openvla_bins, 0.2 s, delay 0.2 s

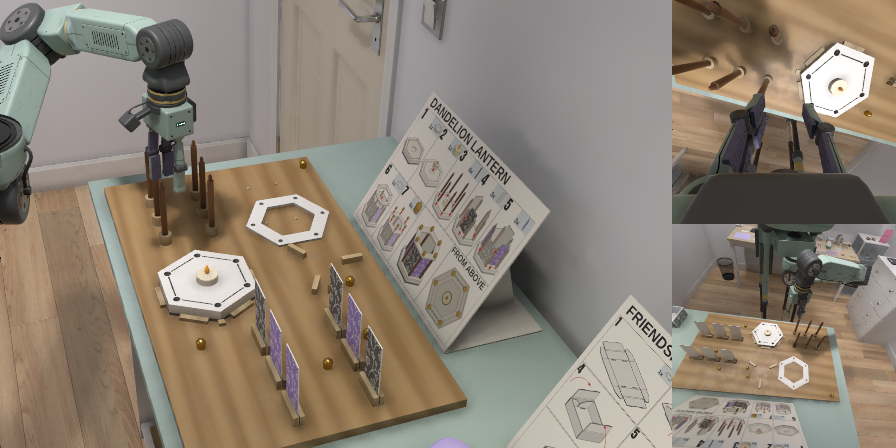R -290 -85 1585, -7 82 56, 62 47 -62, 48. Base. Camera 1054, 5 -81 -58

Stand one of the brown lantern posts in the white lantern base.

126 127 133 128 128 128 102 128 128 128
